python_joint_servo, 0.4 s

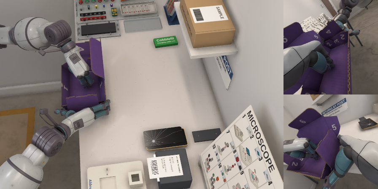R joints 68 38 -41 107 56 -40 62, 774 -6 25, 1 84 -54, 100 1 4, 119, tips 21 -45 130, 29 159 131, 6 149 143. L joints 72 33 -30 102 64 -69 -28, 796 100 21, 24 -12 -96, -44 87 -22, 0, tips 13 -56 149, 29 -50 150, 8 -54 85. Torso joints 327. Base. Camera 893 -789 1132, 9 59 -81, 99 -15 0
right.servo_j([1.183, 0.661, -0.714, 1.869, 0.981, -0.704, 1.086])
right.gripper.move(0.119)
right.move_thumb(0.021, -0.045, 0.130)
right.move_index(0.029, 0.159, 0.131)
right.move_middle(0.006, 0.149, 0.143)
left.servo_j([1.264, 0.573, -0.525, 1.789, 1.116, -1.199, -0.485])
left.gripper.move(0.000)
left.move_thumb(0.013, -0.056, 0.149)
left.move_index(0.029, -0.050, 0.150)
left.move_middle(0.008, -0.054, 0.085)
torso.move(0.327)
base.move(0.000, 0.000, 0.000)

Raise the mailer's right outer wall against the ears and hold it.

right.servo_j([1.204, 0.665, -0.719, 1.867, 0.990, -0.726, 1.077])
right.move_thumb(0.021, -0.037, 0.135)
right.move_index(0.029, 0.153, 0.134)
right.move_middle(0.006, 0.142, 0.146)
left.servo_j([1.252, 0.572, -0.530, 1.782, 1.110, -1.188, -0.496])
left.move_thumb(0.015, -0.051, 0.151)
left.move_index(0.031, -0.062, 0.155)
left.move_middle(0.008, -0.055, 0.084)
